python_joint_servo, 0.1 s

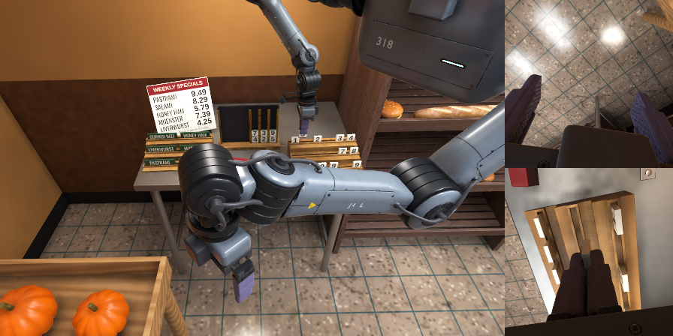R joints -42 83 -73 120 30 -32 -71, -87 -395 154, 0 0 -100, -62 -79 0, 7. L joints 38 -16 -20 75 0 -115 25, 568 -3 391, 0 0 -100, 0 -100 0, 94. Torso joints 669. Base. Camera 696 232 857, -47 -57 -68, -76 65 -2
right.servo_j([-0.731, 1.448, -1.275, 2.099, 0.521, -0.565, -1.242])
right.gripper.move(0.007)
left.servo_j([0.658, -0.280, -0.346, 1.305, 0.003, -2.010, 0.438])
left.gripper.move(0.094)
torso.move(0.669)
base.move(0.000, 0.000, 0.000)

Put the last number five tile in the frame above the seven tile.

right.servo_j([-0.751, 1.618, -1.287, 2.154, 0.537, -0.480, -1.151])
right.gripper.move(0.000)
